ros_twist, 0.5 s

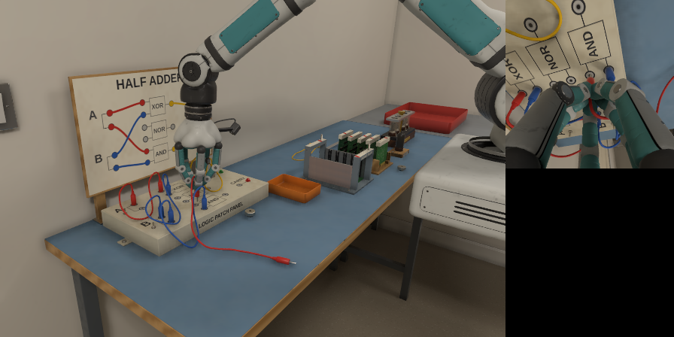R 624 254 101, 2 5 -100, -31 95 4, 5, tips 0 -7 147, 7 0 144, 6 11 149, -7 10 148, -9 -1 145. Base. Camera 28 830 440, 56 -75 -35, -80 -61 1

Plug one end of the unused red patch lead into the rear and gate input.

twist: {linear: {x: 0.005, y: 0.009, z: -0.017}, angular: {x: 0.00, y: 0.00, z: 0.00}}
gripper: {position: 0.000}
thumb: {thumb_x: 0.000, thumb_y: 0.000, thumb_z: 0.000}
index: {index_x: 0.000, index_y: 0.000, index_z: 0.000}
middle: {middle_x: 0.000, middle_y: 0.000, middle_z: 0.000}
ring: {ring_x: 0.000, ring_y: 0.000, ring_z: 0.000}
little: {little_x: 0.000, little_y: 0.000, little_z: 0.000}
cmd_vel: {linear: {x: 0.000, y: 0.000}, angular: {z: 0.000}}
